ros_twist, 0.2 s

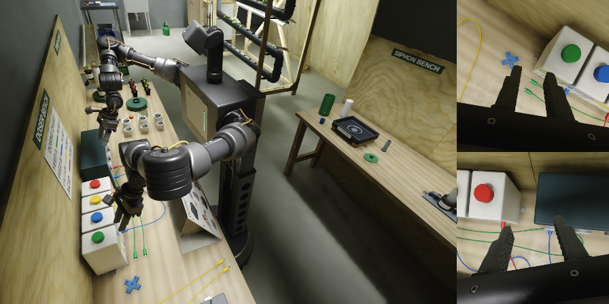R 511 -244 334, 48 10 -87, 20 -98 0, 52. L 535 245 328, 49 10 -87, 20 -98 0, 29. Base. Camera 479 798 1071, -41 -63 -66, -86 51 6

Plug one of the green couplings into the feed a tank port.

right_twist: {linear: {x: -0.101, y: 0.046, z: -0.081}, angular: {x: -0.01, y: 0.00, z: 0.59}}
right_gripper: {position: 0.078}
left_twist: {linear: {x: -0.043, y: -0.095, z: -0.178}, angular: {x: 0.04, y: -0.10, z: 1.20}}
left_gripper: {position: 0.029}
cmd_vel: {linear: {x: 0.000, y: 0.000}, angular: {z: 0.00}}
